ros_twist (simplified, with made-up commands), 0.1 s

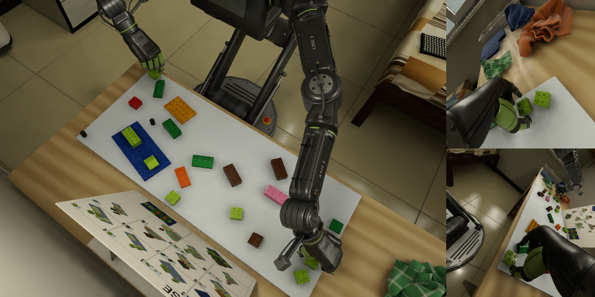R 331 -120 61, 1 0 -100, 3 100 0, 32, tips 15 14 124, 15 79 126, 7 43 74, -10 40 66, -22 39 59. L 564 627 32, -1 -1 -100, 5 -100 1, 32, tips 15 -14 124, 15 -79 125, 6 -44 75, -10 -40 66, -22 -39 59. Base. Camera 808 480 877, -39 -25 -89, -58 81 3

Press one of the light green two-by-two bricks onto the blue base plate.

right_twist: {linear: {x: 0.000, y: 0.000, z: 0.000}, angular: {x: 0.00, y: 0.00, z: 0.00}}
right_gripper: {position: 0.032}
right_thumb: {thumb_x: 0.000, thumb_y: 0.000, thumb_z: 0.000}
right_index: {index_x: 0.000, index_y: 0.000, index_z: 0.000}
right_middle: {middle_x: 0.000, middle_y: 0.000, middle_z: 0.000}
right_ring: {ring_x: 0.000, ring_y: 0.000, ring_z: 0.000}
right_little: {little_x: 0.000, little_y: 0.000, little_z: 0.000}
left_twist: {linear: {x: 0.000, y: 0.000, z: 0.000}, angular: {x: 0.00, y: 0.00, z: 0.00}}
left_gripper: {position: 0.032}
left_thumb: {thumb_x: -0.001, thumb_y: -0.023, thumb_z: -0.002}
left_index: {index_x: 0.000, index_y: 0.026, index_z: 0.000}
left_middle: {middle_x: 0.000, middle_y: 0.000, middle_z: 0.000}
left_ring: {ring_x: 0.000, ring_y: 0.000, ring_z: 0.000}
left_little: {little_x: 0.000, little_y: 0.000, little_z: 0.000}
cmd_vel: {linear: {x: 0.000, y: 0.000}, angular: {z: 0.00}}
